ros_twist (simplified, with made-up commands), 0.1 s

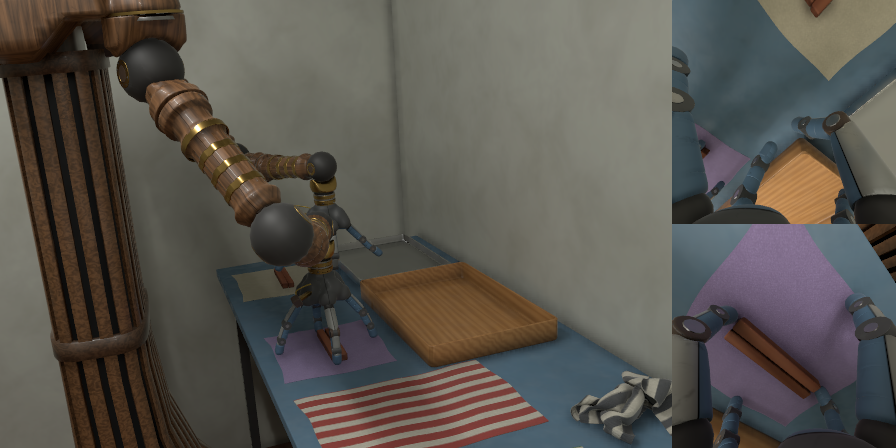R 401 -163 20, 0 0 -100, 0 100 0, 163, tips 0 -96 180, 117 0 177, 0 87 179, -116 0 177. L 490 130 109, 0 0 -100, 0 100 0, 37, tips 0 28 179, 146 0 157, 0 -28 179, -144 0 160. Base. Camera 98 -1669 725, 22 94 -26, 97 -25 -8

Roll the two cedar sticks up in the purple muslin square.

right_twist: {linear: {x: 0.000, y: 0.000, z: 0.000}, angular: {x: 0.00, y: 0.00, z: 0.00}}
right_gripper: {position: 0.187}
right_thumb: {thumb_x: 0.000, thumb_y: -0.016, thumb_z: -0.004}
right_index: {index_x: 0.064, index_y: 0.000, index_z: -0.046}
right_middle: {middle_x: 0.000, middle_y: 0.018, middle_z: -0.001}
right_ring: {ring_x: -0.054, ring_y: 0.000, ring_z: -0.036}
left_twist: {linear: {x: 0.000, y: 0.000, z: 0.000}, angular: {x: 0.00, y: 0.00, z: 0.00}}
left_gripper: {position: 0.036}
left_thumb: {thumb_x: 0.000, thumb_y: 0.000, thumb_z: 0.000}
left_index: {index_x: 0.000, index_y: 0.000, index_z: 0.000}
left_middle: {middle_x: 0.000, middle_y: 0.000, middle_z: 0.000}
left_ring: {ring_x: 0.000, ring_y: 0.000, ring_z: 0.000}
cmd_vel: {linear: {x: 0.000, y: 0.000}, angular: {z: 0.00}}
